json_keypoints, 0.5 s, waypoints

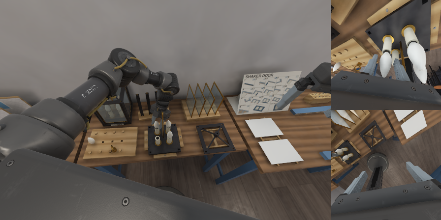R 427 -310 506, 0 0 -100, 0 -100 0, 110. L 487 164 132, -40 15 -91, -36 -93 0, 45. Base. Head 14 52. Camera 123 17 773, 60 15 -79, 25 -97 0
{"right": {"points": [427.5, -309.9, 626.0, 427.4, -244.8, 506.0, 427.3, -374.8, 505.9]}, "left": {"points": [534.5, 145.7, 240.9, 474.9, 133.3, 132.4, 498.6, 194.2, 132.1]}, "base": [0.0, 0.0, 0.000], "head": [0.249, 0.907]}

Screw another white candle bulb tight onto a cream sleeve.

{"right": {"points": [427.6, -308.6, 626.1, 427.6, -243.6, 506.1, 427.5, -373.6, 506.1]}, "left": {"points": [520.5, 203.9, 240.1, 508.7, 143.5, 132.0, 462.1, 189.3, 131.3]}}
